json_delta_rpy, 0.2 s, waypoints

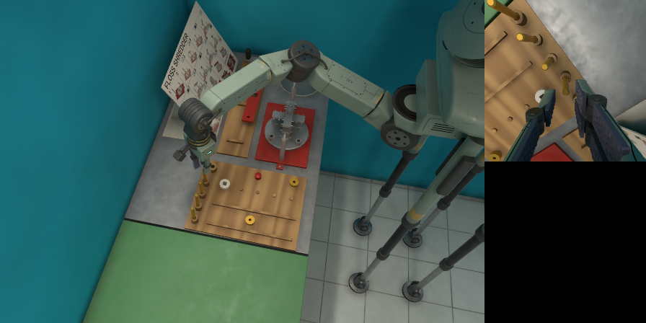R 794 199 926, 0 0 -100, 79 -61 0, 25. Base. Camera 534 832 2009, 11 -52 -84, -98 -21 0

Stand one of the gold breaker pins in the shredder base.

{"arm": {"position": {"x": 0.0, "y": 0.0, "z": -21.0}, "rotation": {"roll": 0.0, "pitch": 0.1, "yaw": 0.0}}, "base": {"forward": 0.0, "left": -0.1, "turn_left": 0.0}}
